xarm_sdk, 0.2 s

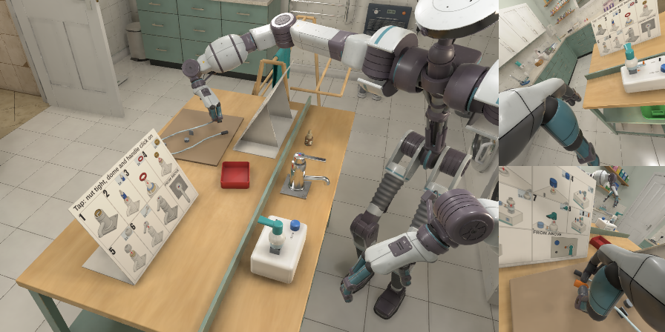R 374 -789 49, -9 14 -99, 32 94 11, 0, tips 24 43 133, 27 71 136, 9 54 83. L 753 229 232, 0 0 -100, -83 56 0, 119, tips 22 14 152, 30 -130 154, 6 -130 154. Base. Camera 1320 396 985, -55 -56 -62, -72 70 0
right.set_servo_cartesian([373.5, -788.6, 49.4, 173.9, -7.7, 161.8])
right.set_gripper_position(0)
right.move_thumb(24.2, 43.0, 133.1)
right.move_index(27.4, 70.6, 136.1)
right.move_middle(8.5, 54.4, 82.7)
left.set_servo_cartesian([752.7, 228.7, 231.9, 180.0, 0.2, -124.1])
left.set_gripper_position(850)
left.move_thumb(21.5, 13.6, 151.9)
left.move_index(29.9, -129.6, 153.6)
left.move_middle(5.8, -130.2, 154.5)
base.move(0.0, 0.0, 0.0)

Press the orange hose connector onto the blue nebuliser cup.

right.set_servo_cartesian([400.7, -787.3, 102.8, 174.3, -1.6, 162.0])
right.set_gripper_position(3)
right.move_thumb(27.1, 62.7, 122.6)
right.move_index(31.2, 50.9, 123.5)
right.move_middle(8.5, 54.4, 80.1)
left.set_servo_cartesian([752.4, 229.1, 232.1, 180.0, 0.2, -124.1])
